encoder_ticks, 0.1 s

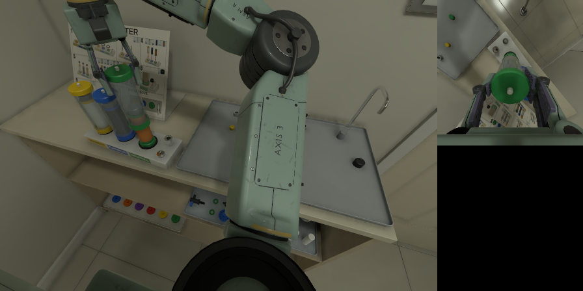R joints 0 117 -68 85 -63 112 -132, 542 361 1098, 0 0 -100, -73 68 0, 55. Torso joints 602. Base. Head 18 49. Camera 230 24 1328, 62 20 -75, 31 -95 0
2052,3383,1269,3013,1334,3317,544,55,602,0,0,2048,2252,2605

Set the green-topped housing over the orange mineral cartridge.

2070,3345,1252,3076,1314,3278,565,47,602,0,0,2048,2252,2604
